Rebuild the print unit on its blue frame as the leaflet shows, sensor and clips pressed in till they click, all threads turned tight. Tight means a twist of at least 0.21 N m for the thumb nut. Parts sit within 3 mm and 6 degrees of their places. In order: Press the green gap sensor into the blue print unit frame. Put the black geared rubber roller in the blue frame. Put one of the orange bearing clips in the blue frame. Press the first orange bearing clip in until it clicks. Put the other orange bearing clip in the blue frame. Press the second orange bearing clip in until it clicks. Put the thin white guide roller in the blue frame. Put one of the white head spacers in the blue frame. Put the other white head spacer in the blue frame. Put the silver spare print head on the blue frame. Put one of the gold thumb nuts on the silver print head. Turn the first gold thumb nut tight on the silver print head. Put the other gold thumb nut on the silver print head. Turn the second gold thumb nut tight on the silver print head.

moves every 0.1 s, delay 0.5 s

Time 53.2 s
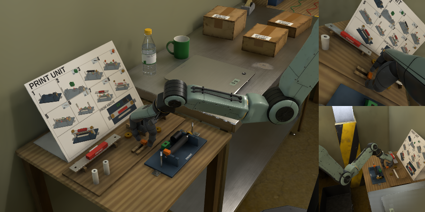C534 R483703501500600500423500563019t519529649i520583650m508552590r487548580e594663492

Rt501507497i501492497m500500497r500500497
Rt501510497i502489496m500499496r500500496
hold
Rt501511497m500500496r500500497
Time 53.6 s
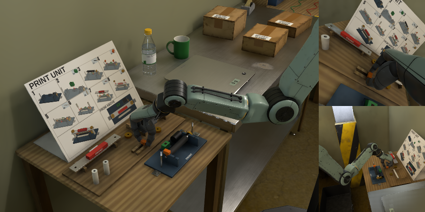C534 R483703501500600500423500563009t519536649i521575651m508552590r487548580e594663492

Ri501490497m500500496r500500497
Rm500500496r500500497
R500498500m500500496r500501497
R501489500m500500496r500501497
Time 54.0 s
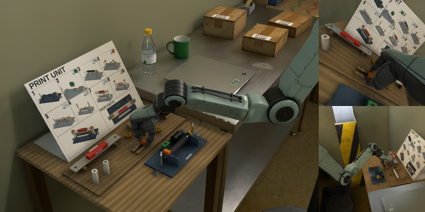C534 R483703501500600500423500563007t519537648i521573650m508552587r487548576e594663492

R505478501
R518473503499500498500m500501497r500501497
R534475505498500497500
R545484507497499496500
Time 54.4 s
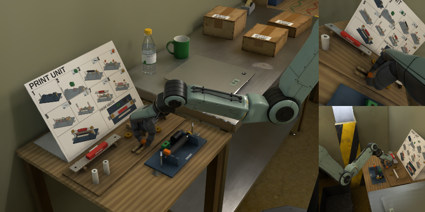C534 R483703501500600500423500563006t519537648i521573650m508552582r487548573e594663492

R551494508496498494500m500501498r500502499
R552500508496499494500
R549503507497499495500
R539507505498499496500
